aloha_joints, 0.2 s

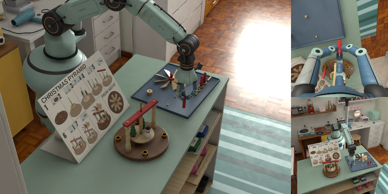R joints 1 50 66 0 58 48, 629 -7 115, 0 0 -100, 66 -75 0, 9, tips 0 -12 146, 11 6 146, -11 6 146. Torso joints 300. Base. Camera 1097 -1313 1114, -36 72 -59, 89 45 0
[0.013, 0.869, 1.146, 0.006, 1.019, 0.836, 0.06, 0.000, -0.012, 0.146, 0.011, 0.006, 0.146, -0.011, 0.006, 0.146, 0.300, 0.000, 0.000, 0.000]

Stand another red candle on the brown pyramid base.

[0.103, 0.868, 1.139, 0.013, 1.025, 0.829, 0.00, 0.000, -0.002, 0.141, -0.001, -0.001, 0.139, 0.001, 0.000, 0.139, 0.300, 0.000, 0.000, 0.000]
